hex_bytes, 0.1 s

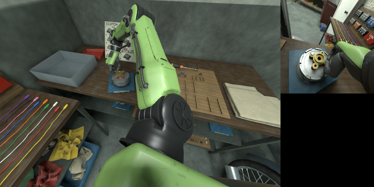R -168 431 530, 10 99 -5, -61 2 -79, 2, tips 17 34 106, 19 57 108, 7 45 63, -10 42 56. Base. Head -66 52. Camera 523, 0 79 61, 100 0 0

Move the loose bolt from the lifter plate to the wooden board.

8037FF7F1800800800FFF800800800800800800800800800800800800800800800800800
